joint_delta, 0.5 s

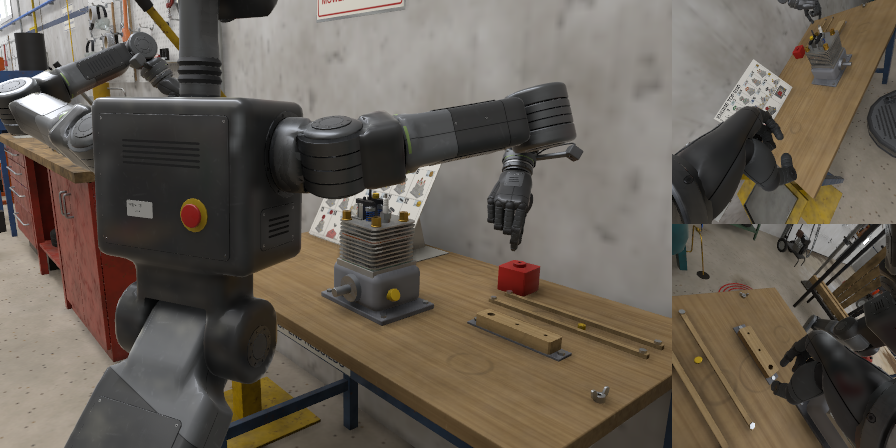R joints 109 52 -117 71 -65 114 17, 433 -422 925, 0 0 -100, -100 1 0, 14, tips 15 26 125, 16 67 125, 6 44 74, -10 40 66, -21 39 59. L joints 138 76 -109 96 125 -83 -37, 413 362 1113, 0 0 -100, -50 87 1, 12, tips 17 -28 106, 17 -67 108, 6 -43 74, -10 -40 66, -21 -39 59. Torso joints 252. Base. Camera -688 -572 1233, 87 42 -24, 43 -90 -1

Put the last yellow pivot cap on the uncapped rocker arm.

R484536437542274414137499t500500500i500500500m500500500r500500500l501500500 L500500500500500500500501t500500500i500501500m500500500r500500499l500500500 B500500500
